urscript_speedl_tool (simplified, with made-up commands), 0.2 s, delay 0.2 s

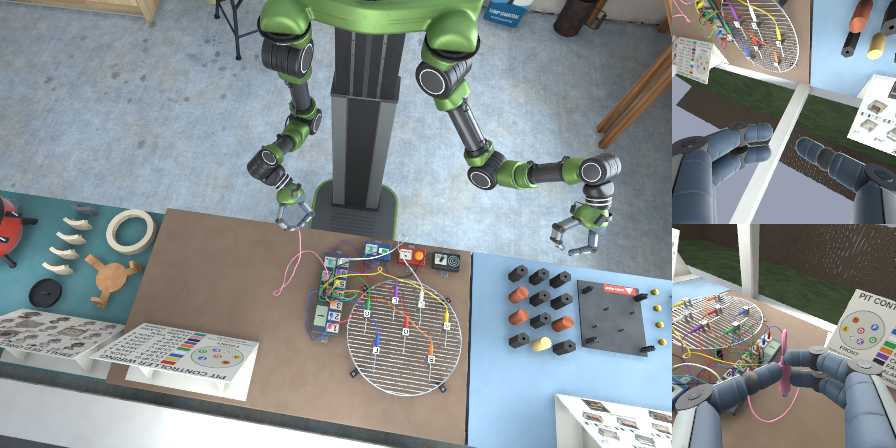R -128 1253 539, 19 43 -88, -91 -26 -32, 3, tips 0 -10 125, 12 9 129, -12 11 130. L 619 1100 409, -53 55 -65, 85 36 -39, 22, tips 0 20 129, 12 -19 131, -12 -19 130. Base. Camera 2389, 0 91 41, 100 0 0

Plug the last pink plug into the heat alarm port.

right: speedl(in_tool([0.101, -0.237, 0.123, 0.61, 0.79, 0.20]), a=5)
right: rq_move(255)
right: set_thumb([0.000, 0.000, 0.000])
right: set_index([0.000, 0.000, 0.000])
right: set_middle([0.000, 0.000, 0.000])
left: speedl(in_tool([0.000, 0.000, 0.000, 0.00, 0.00, 0.00]), a=5)
left: rq_move(210)
left: set_thumb([0.000, 0.000, 0.000])
left: set_index([0.000, 0.000, 0.000])
left: set_middle([0.000, 0.000, 0.000])
set_base([0.000, 0.000, 0.00])
